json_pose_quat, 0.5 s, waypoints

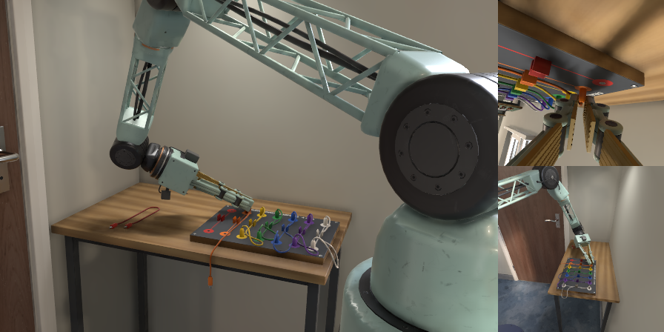R 512 -647 851, -77 -45 -46, 50 -87 0, 9. Base. Camera 85 531 1284, 32 -91 -25, -94 -34 3
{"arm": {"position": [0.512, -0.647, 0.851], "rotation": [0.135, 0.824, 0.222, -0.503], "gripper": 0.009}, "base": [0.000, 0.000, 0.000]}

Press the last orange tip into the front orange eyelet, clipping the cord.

{"arm": {"gripper": 0.021}}
